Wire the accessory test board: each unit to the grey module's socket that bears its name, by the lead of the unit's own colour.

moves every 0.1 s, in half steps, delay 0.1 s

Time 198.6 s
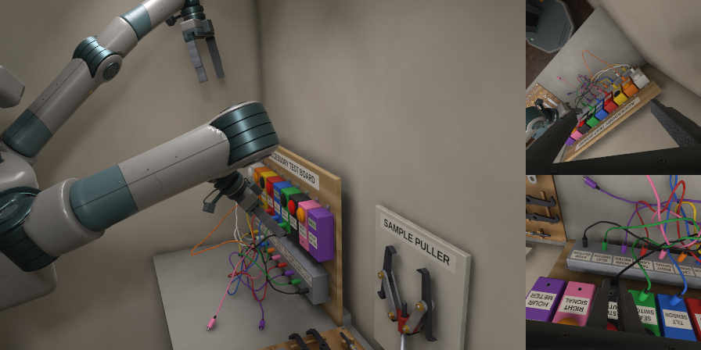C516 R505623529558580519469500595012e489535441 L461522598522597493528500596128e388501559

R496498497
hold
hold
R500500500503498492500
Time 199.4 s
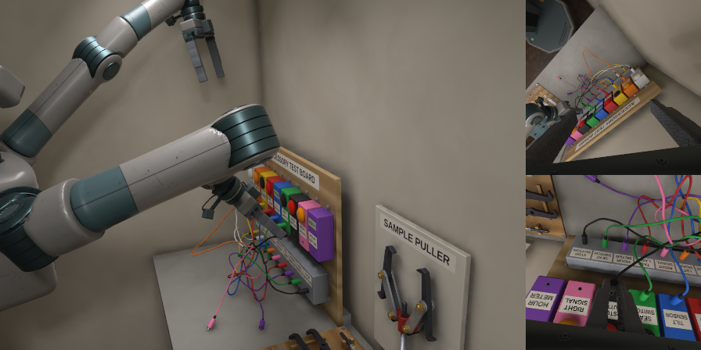C516 R506623529563575521468500595012e490537442 L461522598522597493528500596128e388501559

R516498505e500500504
R519496506
R520496508
R522496509
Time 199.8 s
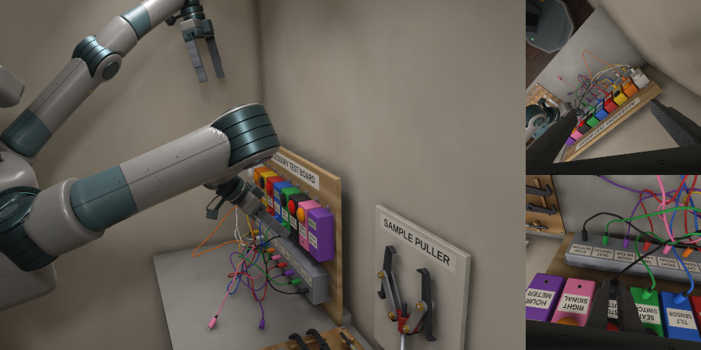C516 R509623530562575521468500595012e489536442 L461522598522597494528500596128e388501558

R525496510501500497500
R521498507
R516498505
R503498501
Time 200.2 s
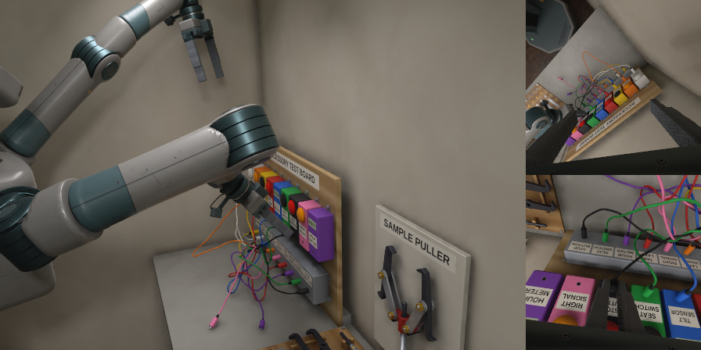C516 R511623530562576521468500595012e490537442 L461522598522597494528500596128e388501559

R496498497
R494496496
hold
R495496498
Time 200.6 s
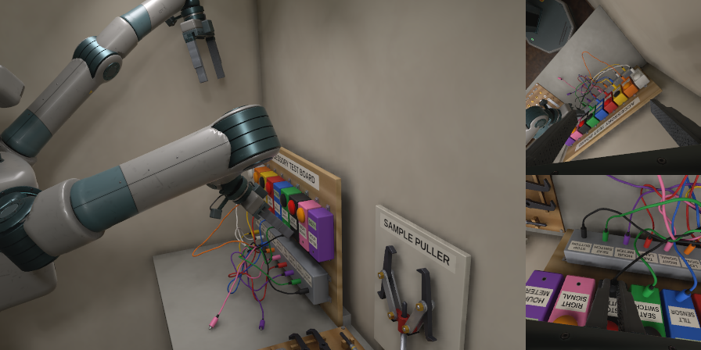C516 R511623530563575521468500595012e490537442 L462522598522597493528500596128e388501559

hold
hold
hold
R495496498500500500510
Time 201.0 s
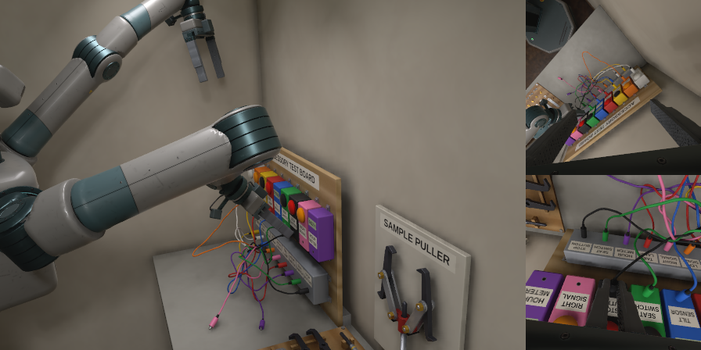C516 R511623530563575521468500595012e490537442 L462522598522597493528500596128e388501558

R495496498500500500507
hold
hold
R493494499
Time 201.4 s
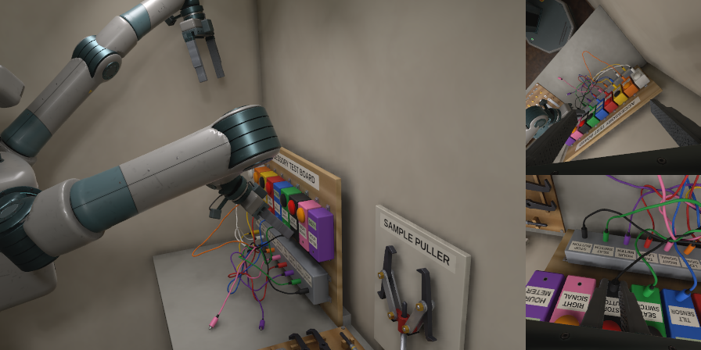C516 R510623530563575522468500595019e490537441 L461522598522597494528500596128e388501558

R485484496
R469470491500502500500
R449456483501506502500
R435454477499518503503e483458520
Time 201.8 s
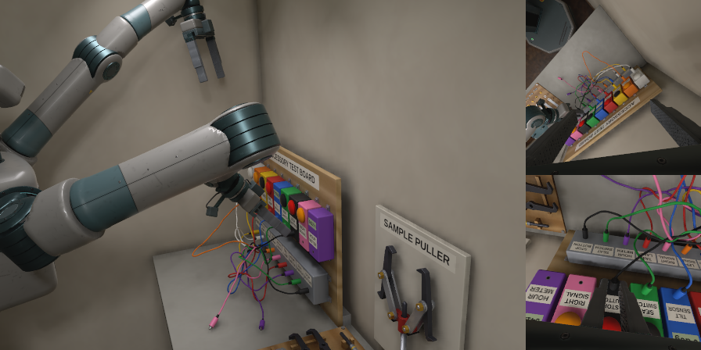C516 R508621529563575521468500595019e489536441 L462522598522597493528500596128e388501559

R425462470498532505500e479458544
R424480469497548508500e479466571
R426502468497562513500e480482586
R428522467499570512500
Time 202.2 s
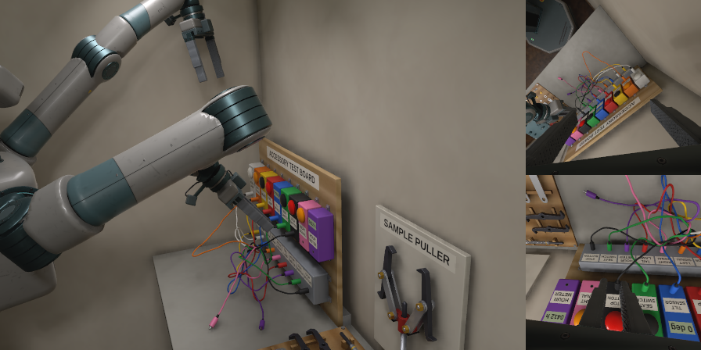C516 R495615523563578506492499600022e485528450 L461522598522597494528500596128e388501558

R432536467499574512500
R434544466502576513500
R437550467504576512500
R438556470504576513503e503538555
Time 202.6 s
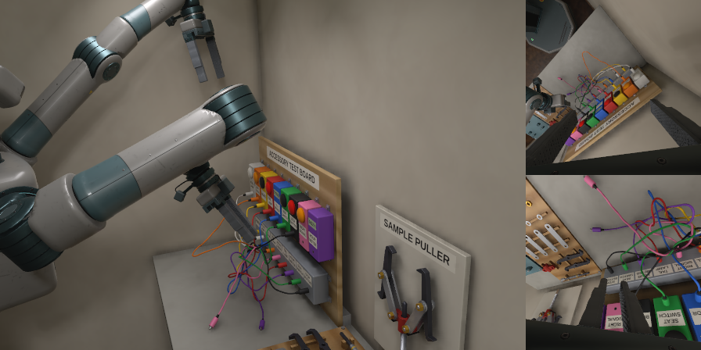C516 R484622518554582481535499594022e484531463 L461522598522597493528500596128e388501559

R442560473506574513500
R444564477508574512500
R446566478510574511500
R450564480512574510500
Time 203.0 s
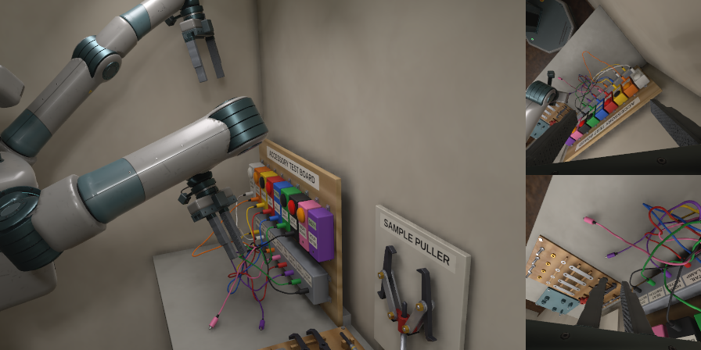C516 R475633514536586464571500571025e485538469 L461522598522597493528500596128e388501558

R454560483513574509500
R457552486513574507500e518544487
R461546488513574507500e517536480
R466542490513576504500
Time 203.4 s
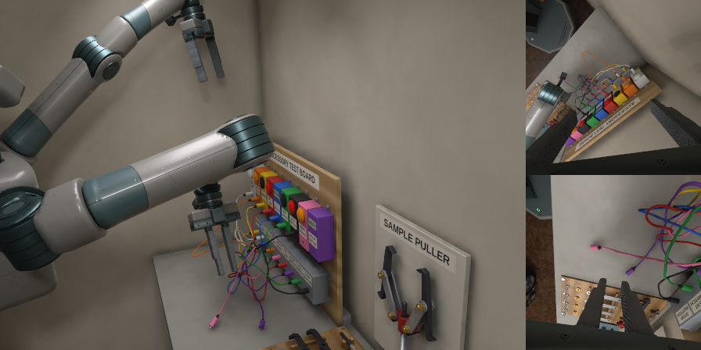C516 R468643511515590460594500534025e488546468 L461522598522597494528500596128e388501559

R470540490513576503500
R470544490514574502500
R472550489515574499500
R471560487517572498500
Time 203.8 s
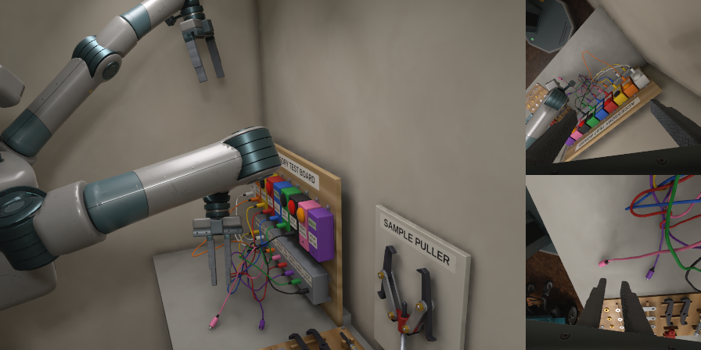C516 R463650510497593464600500491025e491552461 L461522598522597493528500596128e388501558

R473568487516570496500e518540451
R475568486513558496500
R481558485509542496500
R485540487505524497500
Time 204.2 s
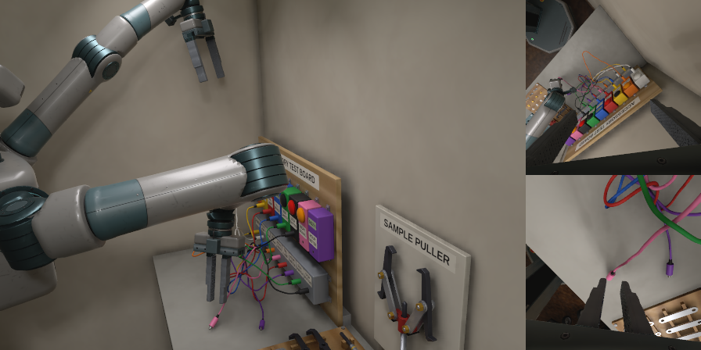C516 R460660507488596474591500459025e493556455 L461522598522597494528500596128e388501558

hold
R495506498
hold
hold
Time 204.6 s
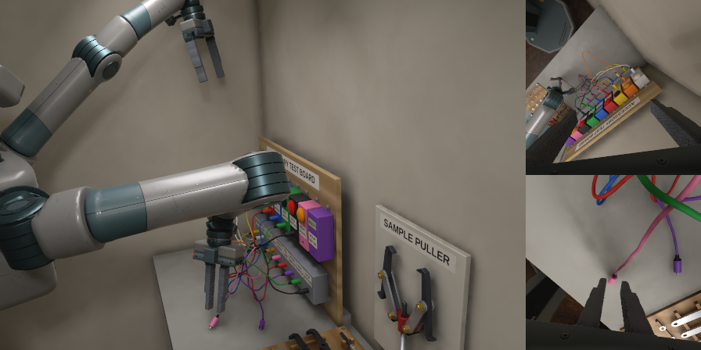C516 R459664506487596476588500453025e494559452 L461522598522597494528500596128e388501558

hold
R496506497
R497516495500502500500
R496526491
R496530491500504500500
R494530492
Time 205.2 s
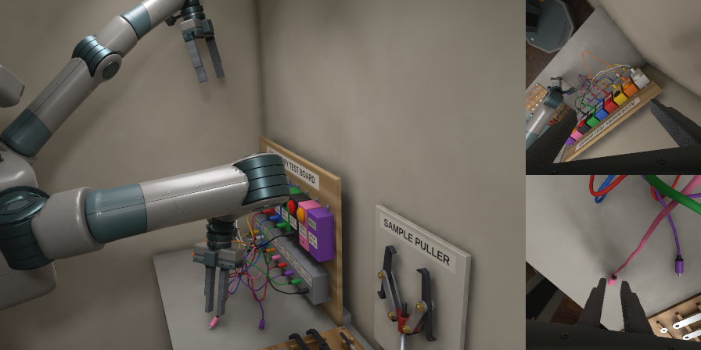C516 R458667505487596476588500452025e495562452 L461522598522597494528500596128e388501558

R495524494
R494516496
hold
hold
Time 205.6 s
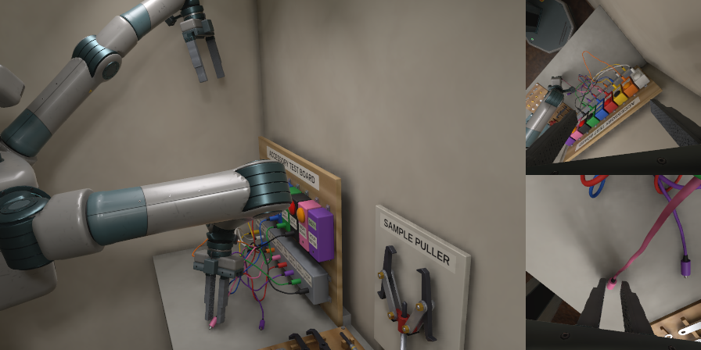C516 R458671504486596476587500451025e495564452 L461522598522597494528500596128e388501558

R498498501
R498498501500500500474
hold
hold
